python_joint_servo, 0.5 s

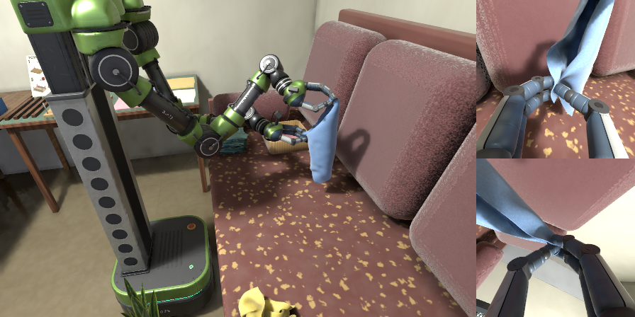R joints -18 31 103 -59 -107 0, 714 -229 1100, 82 -57 -7, 40 48 79, 0, tips 0 -3 144, 12 1 146, -12 3 147. L joints -28 13 93 56 -42 40, 669 -145 921, 92 -36 -17, -38 -93 -5, 0, tips 0 6 141, 12 -7 144, -12 -6 144. Torso joints 519. Base. Camera 322 -1043 1454, 9 83 -55, 99 -14 -5
right.servo_j([-0.312, 0.548, 1.792, -1.037, -1.869, 0.007])
right.gripper.move(0.000)
right.move_thumb(0.000, -0.003, 0.144)
right.move_index(0.012, 0.001, 0.146)
right.move_middle(-0.012, 0.003, 0.147)
left.servo_j([-0.492, 0.235, 1.615, 0.971, -0.732, 0.705])
left.gripper.move(0.000)
left.move_thumb(0.000, 0.006, 0.141)
left.move_index(0.012, -0.007, 0.144)
left.move_middle(-0.012, -0.006, 0.144)
torso.move(0.519)
base.move(0.000, 0.000, 0.000)

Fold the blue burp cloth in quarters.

right.servo_j([-0.204, 0.447, 2.032, -0.619, -1.884, 0.148])
right.move_thumb(0.000, 0.020, 0.130)
right.move_index(0.012, -0.017, 0.135)
right.move_middle(-0.012, -0.018, 0.135)
left.servo_j([-0.467, 0.227, 1.771, 0.747, -0.980, 0.853])
left.move_thumb(0.000, -0.010, 0.132)
left.move_index(0.012, 0.006, 0.138)
left.move_middle(-0.012, 0.007, 0.137)
